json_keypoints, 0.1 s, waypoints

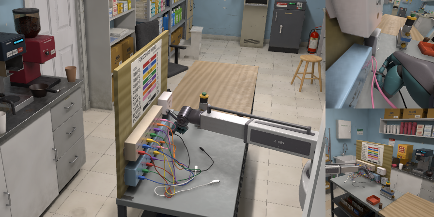R 795 -324 60, 47 1 -88, -12 -99 -8, 0, tips 17 37 105, 19 56 103, 7 33 70, -8 29 63, -17 31 56. Base. Camera 354 1509 1028, 24 -89 -40, -96 -27 2
{"arm": {"points": [739.0, -325.1, 165.5, 796.4, -313.9, 60.3, 793.9, -333.7, 58.7], "thumb": [16.8, 36.7, 105.0], "index": [19.3, 56.2, 103.4], "middle": [7.1, 32.5, 69.6], "ring": [-7.5, 28.6, 63.4], "little": [-16.8, 30.8, 55.8]}, "base": [0.0, 0.0, 0.000]}

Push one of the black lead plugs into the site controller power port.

{"arm": {"points": [745.0, -328.6, 166.6, 799.1, -313.8, 60.0, 798.3, -333.7, 58.7], "thumb": [18.4, 46.8, 98.9], "index": [20.6, 47.0, 98.0], "middle": [7.1, 32.7, 69.5], "ring": [-8.0, 28.9, 63.1], "little": [-16.9, 30.8, 55.7]}, "base": [-0.1, 0.3, 0.000]}
